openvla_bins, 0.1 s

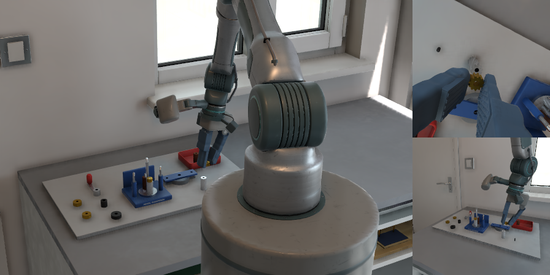R -8 70 1913, -18 94 30, -79 5 -62, 15. Base. Camera 977, 1 -90 -43

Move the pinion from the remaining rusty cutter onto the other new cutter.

126 131 129 128 128 128 22 128 128 128
